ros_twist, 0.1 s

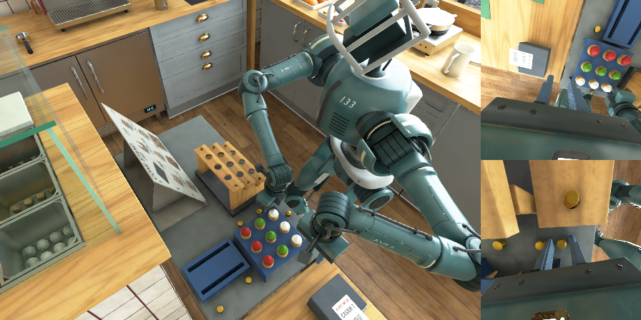R 354 111 16, 9 -13 -99, -83 -56 0, 29. L 328 390 217, 1 0 -100, 41 -91 0, 29. Base. Camera 574 653 966, -14 -62 -77, -97 24 -1

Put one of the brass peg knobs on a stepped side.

right_twist: {linear: {x: 0.002, y: 0.000, z: -0.004}, angular: {x: -0.03, y: 0.00, z: -0.01}}
right_gripper: {position: 0.000}
left_twist: {linear: {x: 0.000, y: 0.000, z: 0.000}, angular: {x: 0.00, y: 0.00, z: 0.00}}
left_gripper: {position: 0.029}
cmd_vel: {linear: {x: 0.000, y: 0.000}, angular: {z: 0.00}}
